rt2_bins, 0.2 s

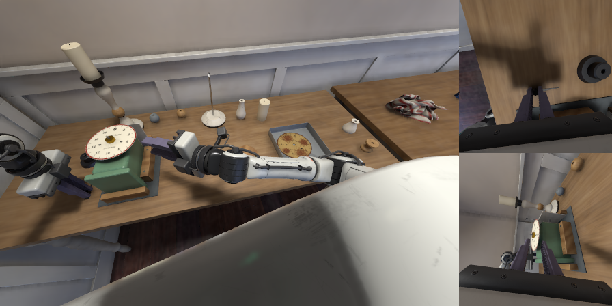R 477 77 187, 69 69 -21, -15 -15 -98, 30. L 520 368 14, 1 0 -100, 98 -18 1, 14. Base. Head -22 54. Camera 138 -27 534, 54 -22 -81, -37 -93 0

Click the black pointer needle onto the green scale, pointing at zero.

0 128 128 128 128 128 128 195 128 128 134 128 128 128 255 128 128 128 128 128
